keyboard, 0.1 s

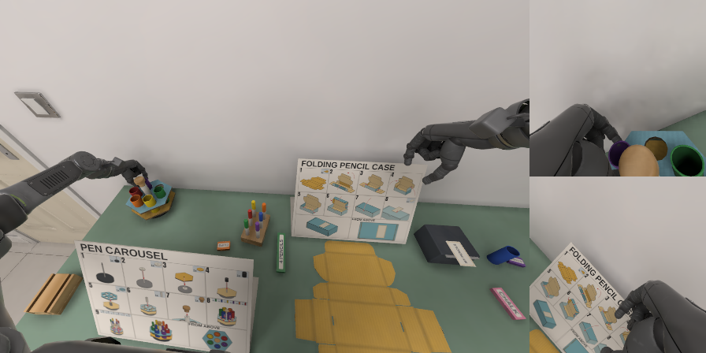R 332 286 298, 0 100 0, -18 0 98, 26, tips 15 19 124, 15 75 126, 7 44 74, -10 40 66, -21 39 59. L -490 569 521, 22 98 2, 2 2 -100, 17, tips 15 -25 124, 15 -68 126, 7 -45 62, -11 -43 56, -22 -42 51. Base. Head 5 46. Camera 688, 0 72 69, 100 0 0

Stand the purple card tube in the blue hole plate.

L> f2 x15
